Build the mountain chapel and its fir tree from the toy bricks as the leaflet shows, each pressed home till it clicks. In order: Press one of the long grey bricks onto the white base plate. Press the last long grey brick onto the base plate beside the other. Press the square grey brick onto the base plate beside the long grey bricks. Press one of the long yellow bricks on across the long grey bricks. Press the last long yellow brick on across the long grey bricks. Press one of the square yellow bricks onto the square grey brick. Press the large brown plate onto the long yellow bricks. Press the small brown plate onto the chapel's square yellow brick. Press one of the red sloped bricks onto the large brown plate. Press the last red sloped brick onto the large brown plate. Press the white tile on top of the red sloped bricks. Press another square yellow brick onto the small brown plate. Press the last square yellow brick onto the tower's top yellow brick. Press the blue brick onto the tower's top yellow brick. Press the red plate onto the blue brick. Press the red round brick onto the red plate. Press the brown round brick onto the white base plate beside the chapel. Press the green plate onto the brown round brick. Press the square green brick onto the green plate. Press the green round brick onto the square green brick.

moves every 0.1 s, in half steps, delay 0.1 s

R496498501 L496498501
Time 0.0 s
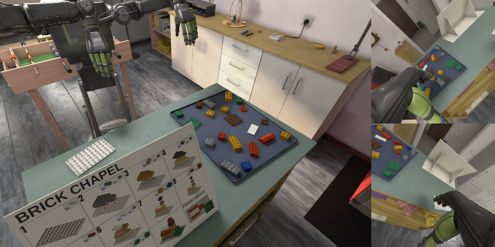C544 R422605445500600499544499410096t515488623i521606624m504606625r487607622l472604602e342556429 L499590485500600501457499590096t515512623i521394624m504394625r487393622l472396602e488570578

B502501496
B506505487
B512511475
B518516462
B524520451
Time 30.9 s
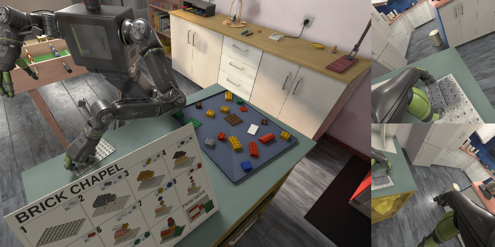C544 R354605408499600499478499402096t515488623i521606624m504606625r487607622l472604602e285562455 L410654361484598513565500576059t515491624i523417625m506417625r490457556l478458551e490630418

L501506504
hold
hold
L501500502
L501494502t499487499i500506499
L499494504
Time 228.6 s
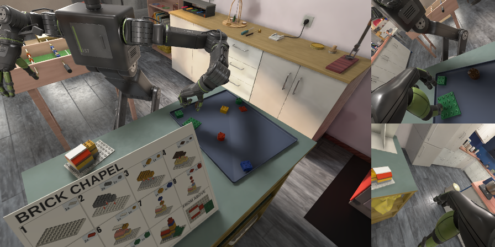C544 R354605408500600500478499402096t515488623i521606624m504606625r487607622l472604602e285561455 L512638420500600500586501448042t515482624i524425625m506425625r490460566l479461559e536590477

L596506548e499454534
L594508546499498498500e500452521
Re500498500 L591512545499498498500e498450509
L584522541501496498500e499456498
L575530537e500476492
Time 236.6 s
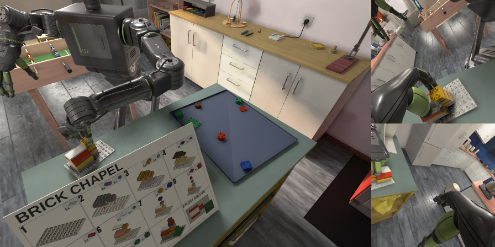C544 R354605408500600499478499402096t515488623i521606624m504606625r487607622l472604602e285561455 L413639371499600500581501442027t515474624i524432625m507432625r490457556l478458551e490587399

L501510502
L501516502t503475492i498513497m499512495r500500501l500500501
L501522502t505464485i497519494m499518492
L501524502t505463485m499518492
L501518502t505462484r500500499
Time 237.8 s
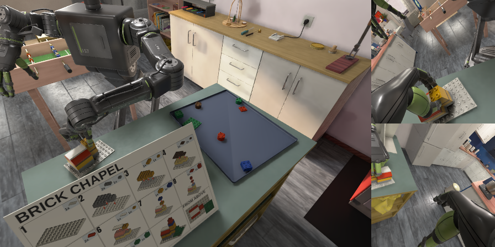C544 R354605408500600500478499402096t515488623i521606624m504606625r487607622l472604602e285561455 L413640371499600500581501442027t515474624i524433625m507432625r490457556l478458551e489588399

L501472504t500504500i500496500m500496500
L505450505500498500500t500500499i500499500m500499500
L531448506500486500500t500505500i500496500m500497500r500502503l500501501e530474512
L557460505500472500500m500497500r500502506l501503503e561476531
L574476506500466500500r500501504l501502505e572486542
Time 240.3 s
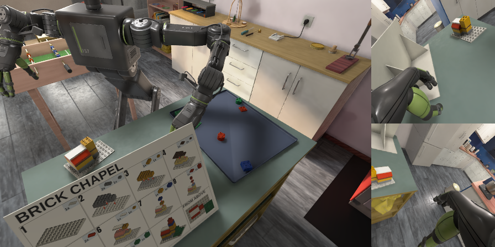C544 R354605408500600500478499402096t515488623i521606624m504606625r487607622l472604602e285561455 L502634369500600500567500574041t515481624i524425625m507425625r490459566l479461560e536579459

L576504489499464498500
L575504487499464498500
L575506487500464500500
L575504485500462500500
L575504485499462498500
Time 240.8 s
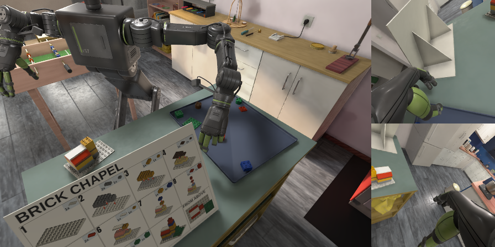C544 R354605408500600499478499402096t515488623i521606624m504606625r487607622l472604602e285561455 L523636366499600500538500592041t515481624i524425625m507425625r490459566l479461560e536579462

L575506485499464498500
L575508485500464500500
L570510484498464499500
L568516485499466498500
L567524486499468498500
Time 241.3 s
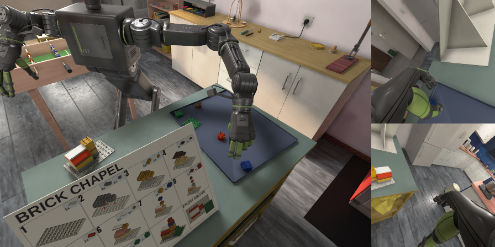C544 R354605408500600499478499402096t515488623i521606624m504606625r487607622l472604602e285561455 L544639361499600500504500600041t515481624i524425625m507425625r490459566l479461560e536579459

L561532489499470498500
L542540494500480500500
L522538498500488500500
L508522500
hold
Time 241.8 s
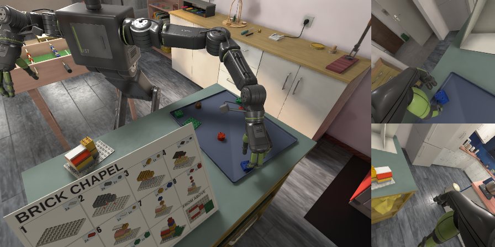C544 R354605408500600499478499402096t515488623i521606624m504606625r487607622l472604602e285561455 L558649358499600501481499598041t515481624i524425625m507425625r490459566l479461560e534581452

L499498502
hold
hold
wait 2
L496496501
L494494502
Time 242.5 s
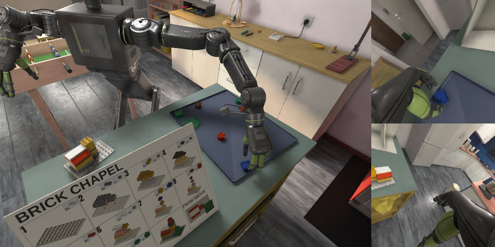C544 R354605408500600500478499402096t515488623i521606624m504606625r487607622l472604602e285561455 L559650357500600500480499598041t515481624i524425625m507425625r490459566l479461560e534581451

hold
hold
hold
L501508502
L502520501
L501524502
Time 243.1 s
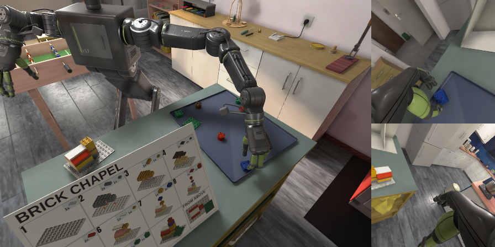C544 R354605408500600499478499402096t515488623i521606624m504606625r487607622l472604602e285561455 L558650357500600500481500598041t515481624i524425625m507425625r490459566l479461560e534581451

L501522502t500495500i500505500m500504500
L499514502
L499504502
Lt500496500i500505500m500504500
hold
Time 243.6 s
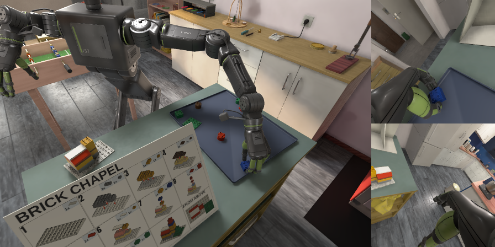C544 R354605408500600500478499402096t515488623i521606624m504606625r487607622l472604602e285561455 L559655357500600500481500598033t515477624i524428625m507429625r490459566l479461560e533582449

Lt500497500i500504500m500504501
Lt501494499m500502500
Lt502479494i498509497m499508497r500500498l500500498
Lt503468488i498515495m499513494r500500497l500500497
L497494503t503473491i498513496m499512496l501500497
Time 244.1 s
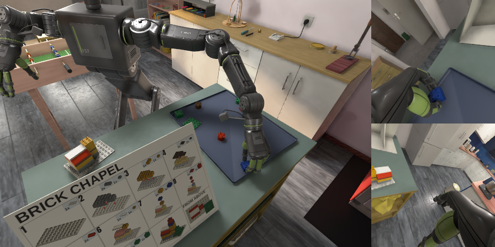C544 R354605408500600500478499402096t515488623i521606624m504606625r487607622l472604602e285561455 L559656357500600500481500598028t515474624i524432625m507432625r490459565l479461559e533582449

L499472502i498514496m499512496r500500497l501500497
L495446504t502475492r500500497
L473426508498504501500t502477493i499513497m500511496l500500498
L450422514498508501500t502479494i499511497m500510497r500500497l500500498
L426436519500512500500t502481494i499510497m500508497l500500498
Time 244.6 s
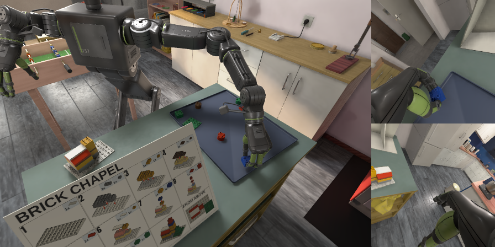C544 R354605408500600500478499402096t515488623i521606624m504606625r487607622l472604602e285561455 L557646358500600500482500598026t515473624i523432625m506432625r490459561l479461555e535580453

L408454521500516500500t501483496i499509498m500508498r500499497l500499498e507496540
L399470524500518500500t501485496i499508498m500507498l500499498e507500533
L395480525500518500500
L394482523500518500500t501486496i499507498r499499498l500499499
L394486523502518501500m500506498l500499499
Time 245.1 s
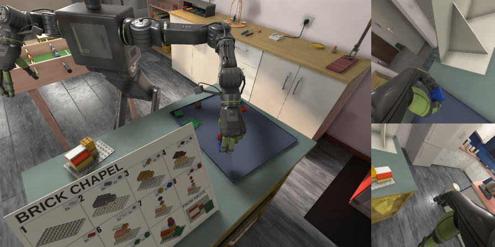C544 R354605408500600499478499402096t515488623i521606624m504606625r487607622l472604602e285561455 L532635363501600499496501600027t515474624i524432625m506432625r491459557l479460552e536578463

L394486521501516502500r499499499
L394488521501516502500t501485496i499508498m499507497r500499499l500499499
L393488519501518502500t501483495i499509498m499508497
L393488517500518500500t501482495
L392488516500518500500m500508497
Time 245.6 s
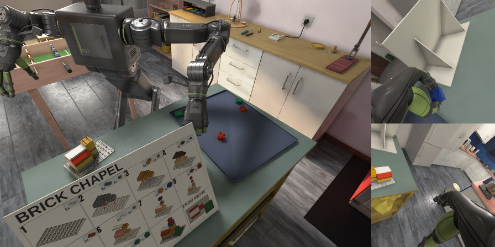C544 R354605408500600500478499402096t515488623i521606624m504606625r487607622l472604602e285561455 L504632369500600500512500599027t515474624i524432625m506432625r490457556l478458551e536577464

L392488514500518500500
L391488512501518502500t502482495
L393488509501518502500
L392490507500518500500
L391490503500518500500
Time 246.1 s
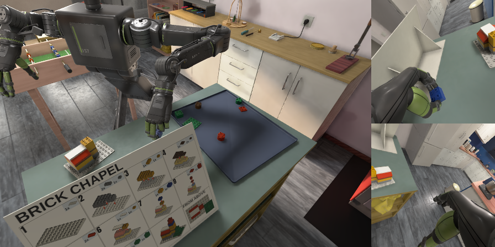C544 R354605408500600500478499402096t515488623i521606624m504606625r487607622l472604602e285561455 L474629373500600500529500596027t515474624i524433625m506432625r490457556l478458551e534579452

Re502500499 L390490502500518500500e469508417
L392490499500516500500
L394490499500516500500
L392492499501518502500
L394492499501518502500
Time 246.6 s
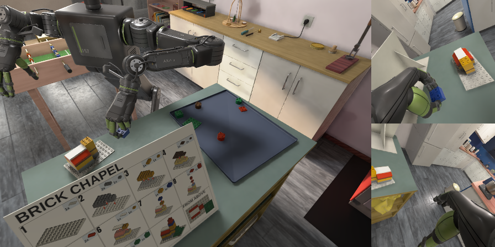C544 R354605408500600500478499402096t515488623i521606624m504606625r487607622l472604602e285561455 L445627372500600500544500590027t515474624i524433625m506432625r490457556l478458551e524582429

L398496497500516500500
L401500496498516501500e433504431
L412508498498514501500t502483496e436502443
L440520500500510500500
L468526503
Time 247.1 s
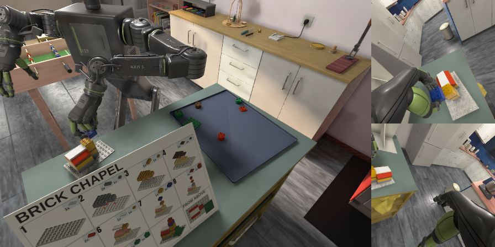C544 R354605408500600500478499402096t515488623i521606624m504606625r487607622l472604602e285561455 L417628371500600500557500582027t515474624i524433625m506432625r490457556l478458551e507584409

L488518503
Lt501484496i499508498m500507498
Lt501485496
Li499507498
Lt501486496
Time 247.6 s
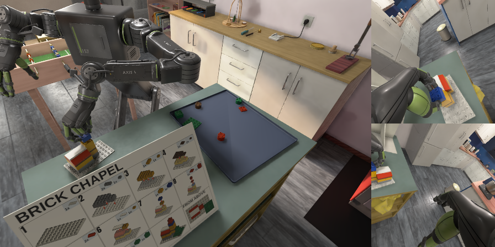C544 R354605408500600499478499402096t515488623i521606624m504606625r487607622l472604602e285561455 L413632371500600500559500581027t515474624i524433625m507432625r490457556l478458551e503586407

Lm499506498
L502498501
Lt501485496m499507497
Lt501483496i499509498m500508497
Lt501482495
Lm500508497
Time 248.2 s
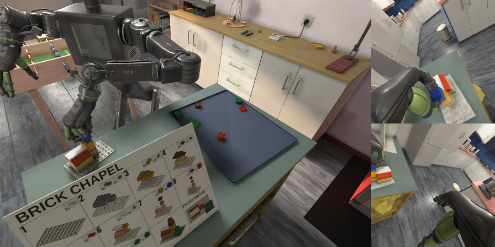C544 R354605408500600499478499402096t515488623i521606624m504606625r487607622l472604602e285561455 L413632371500600500559500581027t515474624i524432625m506432625r490457556l478458551e503586407

hold
L500500500t502483495
L501502498
L501504498501500502500
hold
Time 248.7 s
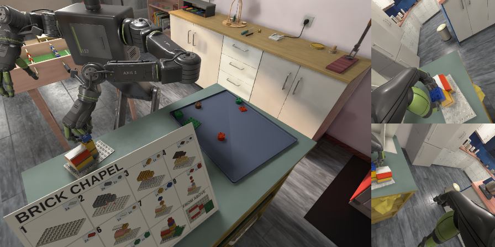C544 R354605408500600499478499402096t515488623i521606624m504606625r487607622l472604602e285561455 L413632371500600500559500581027t514474624i524433625m506432625r490457556l478458551e503586407

L501502502
L501504502
L501508502
L501512502
L501516502t502473491i498513496m499512496r500500501l500500501
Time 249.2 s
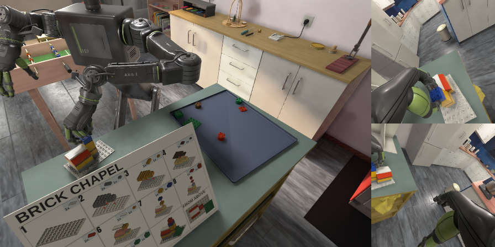C544 R354605408500600499478499402096t515488623i521606624m504606625r487607622l472604602e285561455 L413633371499600501559500581026t515474624i524433625m506433624r490457556l478458551e504587407

L501522502t504464485i498518494m499516493
L501524502t504463485m499517493
L501520502i498518494r500499500l501500500
Lt505463484
hold
hold
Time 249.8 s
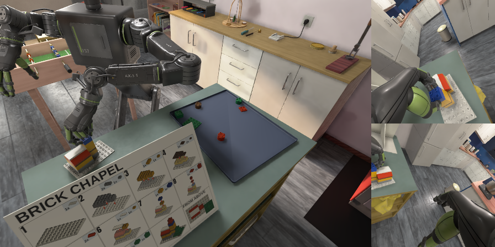C544 R354605408500600499478499402096t515488623i521606624m504606625r487607622l472604602e285561455 L413635370499600500559501581025t515473624i524434625m506433624r490457556l478458551e504588407

L501508502t504470489i498515496m500513496r499500499l500500499
L501500502t502480494i498510497m500508497r500500499
L501498502t501493498i499504499m500503499l500499500
L501494502t500501500i500499500m499500500r500500501l500500501
L501474504t500503500i500497500m500497500r500500501
L501456504t500504500i500496500m500496500
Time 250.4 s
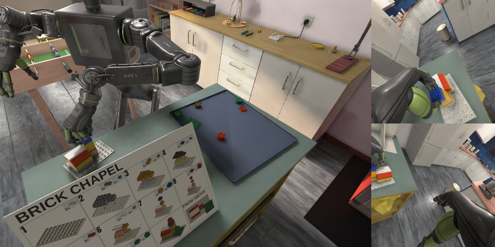C544 R354605408500600500478500402096t515488623i521606624m504606625r487607622l472604602e285561455 L413634370499600501559500581028t515475624i524432625m506432624r490457556l478458551e503587407

L499464504i500497500
Lt500503500m500499500r500501502l500500501
Li500499500m500499500r500502503l501503503
Li500499500m500499501r500501503l501502503
Li500499500l500501503
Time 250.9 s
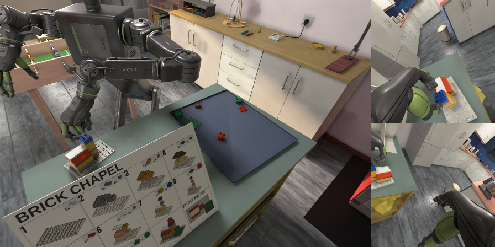C544 R354605408500600499478499402096t515488623i521606624m504606625r487607622l472604602e285561455 L413628371499600501559500581036t515479624i524428625m506429624r490458558l478459553e503585407

Lt500503501i499494501m500503499r500500502l500500503
Lt500513502i497484502m499517487l500500502
Lt500524501i495475501m499525471r500501503l501501502
Lt501526499i493476499m500524456r500501504l501501502
Lt501521497i494482496r500502503l501501503
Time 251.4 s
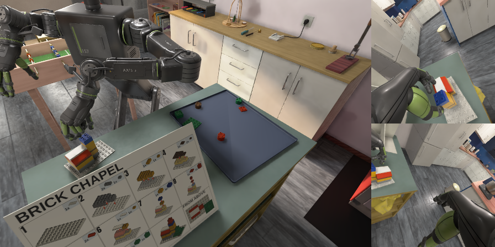C544 R354605408500600499478499402096t515488623i521606624m504606625r487607622l472604602e285561455 L413628371499600501559500581048t514491626i521412628m505444612r490459562l478460557e503585407

Lm501504482r500500502l500500502
Lm500501494r500500502
Lm500500495
hold
hold
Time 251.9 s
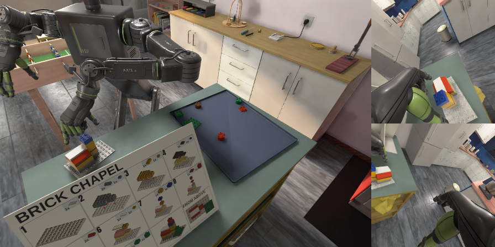C544 R354605408500600499478499402096t515488623i521606624m504606625r487607622l472604602e285561455 L413628370499600501559500581070t515512623i515397625m506457577r490460566l478461559e503585407

L520496505500492500500t500485502i500512501
L544498509500482500500t500483499
L568500514500474500500t500484497i500512499e548492538
L586502518500466500500t500490491i500509490
L593502520500464500500t500488484i500511483
